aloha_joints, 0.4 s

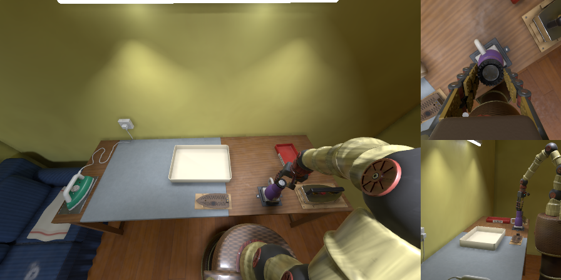R joints 27 -11 35 120 0 29 -1, 390 -185 237, 12 -6 -99, -45 -89 0, 48. Torso joints 281. Base. Camera 52 194 969, 64 3 -77, 5 -100 0
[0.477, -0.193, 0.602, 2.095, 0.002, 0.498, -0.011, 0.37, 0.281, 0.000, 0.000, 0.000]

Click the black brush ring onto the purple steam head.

[0.476, -0.189, 0.605, 2.093, 0.001, 0.493, -0.009, 0.52, 0.281, 0.000, 0.000, 0.000]
